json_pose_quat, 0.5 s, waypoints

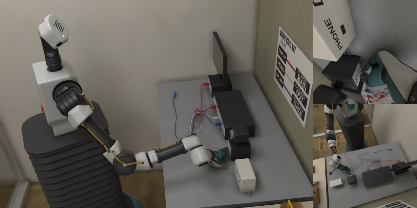R 631 -396 41, 88 47 -2, -3 2 -100, 0, tips 15 40 124, 16 56 125, 7 45 63, -10 43 56, -22 42 51. Base. Camera -40 -1444 1192, 26 78 -57, 92 -39 -10
{"arm": {"position": [0.631, -0.396, 0.041], "rotation": [0.606, -0.605, 0.377, -0.353], "gripper": 0.000, "thumb": [0.015, 0.040, 0.124], "index": [0.016, 0.056, 0.125], "middle": [0.007, 0.045, 0.063], "ring": [-0.010, 0.043, 0.056], "little": [-0.022, 0.042, 0.051]}, "base": [0.000, 0.000, 0.000]}

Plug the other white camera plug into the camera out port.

{"arm": {"position": [0.637, -0.397, 0.047], "rotation": [0.608, -0.602, 0.374, -0.359], "thumb": [0.021, 0.064, 0.113], "index": [0.021, 0.029, 0.111]}}
